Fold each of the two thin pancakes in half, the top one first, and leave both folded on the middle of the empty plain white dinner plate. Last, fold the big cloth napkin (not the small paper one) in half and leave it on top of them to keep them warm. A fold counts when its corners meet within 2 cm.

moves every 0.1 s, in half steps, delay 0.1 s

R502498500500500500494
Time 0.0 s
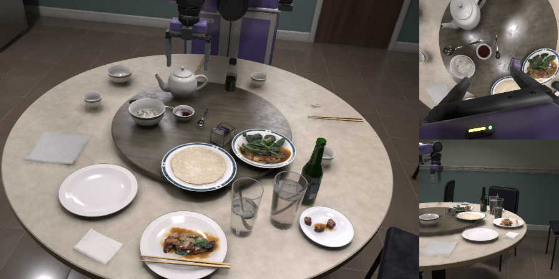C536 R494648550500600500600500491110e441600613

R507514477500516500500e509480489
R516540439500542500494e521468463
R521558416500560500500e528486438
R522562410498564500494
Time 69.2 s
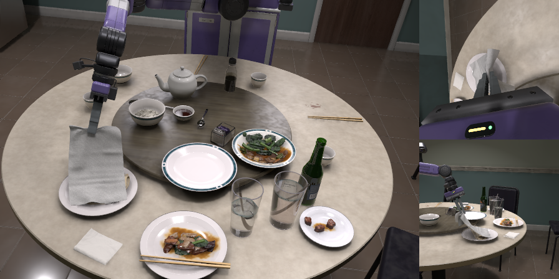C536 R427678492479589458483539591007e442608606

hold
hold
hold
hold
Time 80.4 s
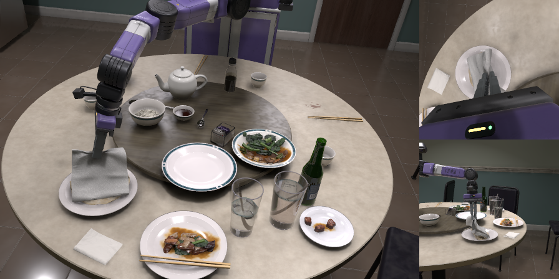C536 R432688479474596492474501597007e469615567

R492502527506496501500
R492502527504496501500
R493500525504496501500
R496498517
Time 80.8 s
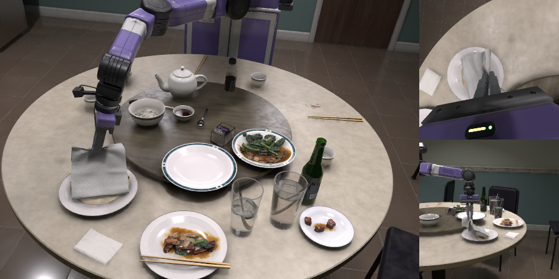C536 R431689484473596495471497596007e464614571

R501498506
hold
hold
R500496502500498500500
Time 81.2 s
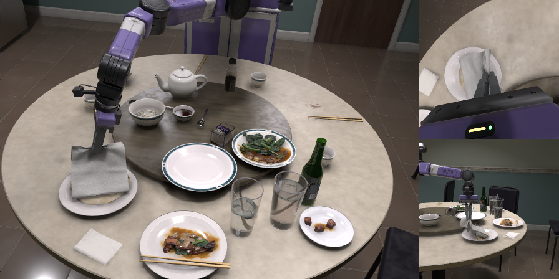C536 R430689485473596495471497596007e464614572

R502498500
R505508489
R507518481
R509518475496502503500
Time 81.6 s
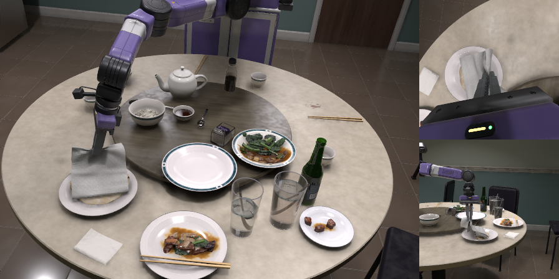C536 R431691483474596495470497595007e465615571

R508514473494502503500
R510512470492502501500
R510510470490502503500
R508512471490502503500
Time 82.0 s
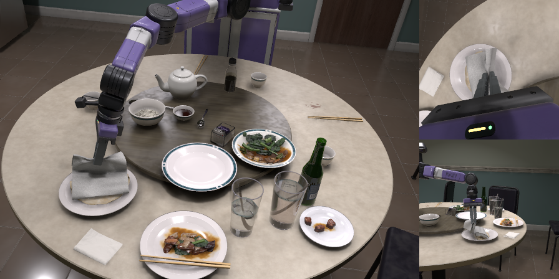C536 R433695476472595490472501596007e471619565

R510514472490500503500
R509514475492500503500
R505514479492502501500
R507516481492500501500
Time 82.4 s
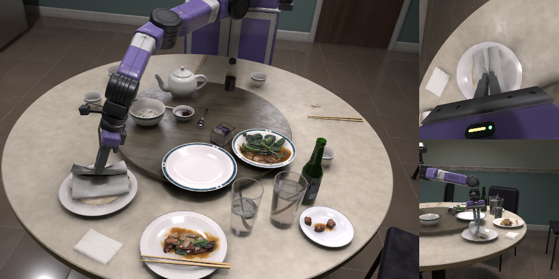C536 R435699470470594485473507596007e474622563

R506516483492500503500
hold
R500500498498500500500
hold
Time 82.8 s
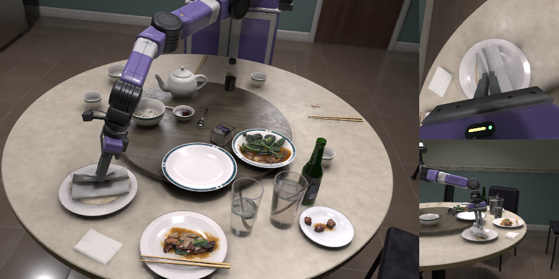C536 R435701468469593482473510596007e475624563

hold
R502498502500500500505
R502500502500500500512
R500502500
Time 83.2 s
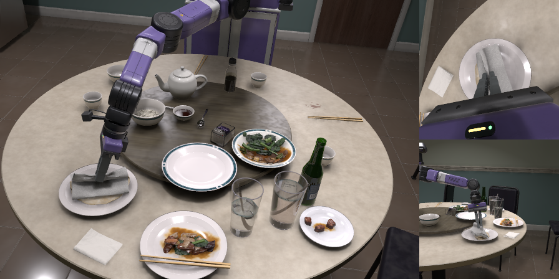C536 R435702468469593482473510596011e475624563

R500502498500500500506
R504500497
R503498495498500500512
R505496489494500499500
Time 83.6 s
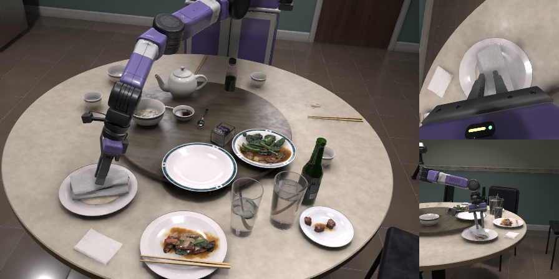C536 R435702467469593482473510596034e476625562

R506494483490500497514
R507494481487500496500
R507492479487500496510
R507488481490500497500
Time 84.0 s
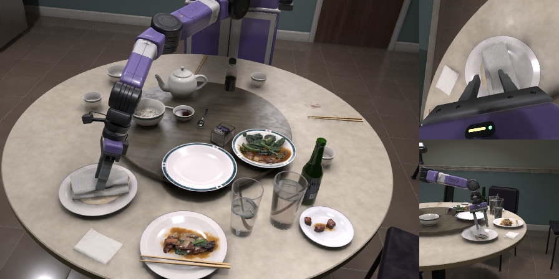C536 R437702463471592474473518595059e475625563

R506482483490500497510
R503474490
R502466498496500499515
R501452506500500500500
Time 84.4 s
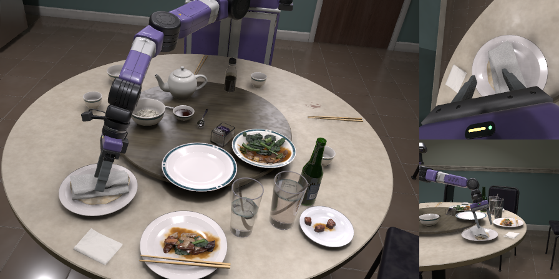C536 R438697460473591469473524593085e472623564

R494440517504500501515
R495432525508500503500
R494432527510500503500
R497456519
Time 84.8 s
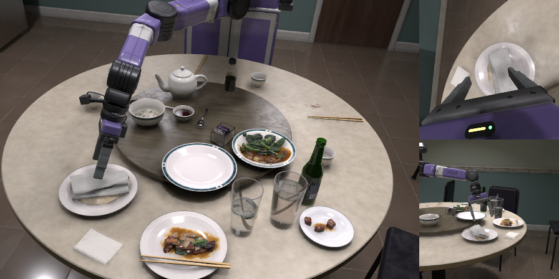C536 R437685464472592472473520594100e470616566

hold
hold
hold
hold
